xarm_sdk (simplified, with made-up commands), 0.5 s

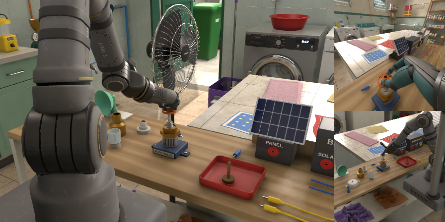R 508 94 146, 62 26 -74, 37 -93 -1, 6, tips 13 26 104, 13 52 105, 6 37 53. Base. Camera -226 -348 494, 79 48 -39, 51 -86 -2
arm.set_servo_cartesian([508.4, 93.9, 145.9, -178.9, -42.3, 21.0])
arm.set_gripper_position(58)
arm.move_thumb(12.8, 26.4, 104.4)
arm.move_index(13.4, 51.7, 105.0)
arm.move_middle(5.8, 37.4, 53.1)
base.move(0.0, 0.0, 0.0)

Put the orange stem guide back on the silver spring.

arm.set_servo_cartesian([508.5, 94.1, 118.2, -178.9, -42.4, 21.1])
arm.set_gripper_position(0)
arm.move_thumb(14.8, 37.4, 101.4)
arm.move_index(14.9, 41.5, 101.6)
arm.move_middle(5.8, 37.5, 53.0)
base.move(0.1, -0.2, 0.0)
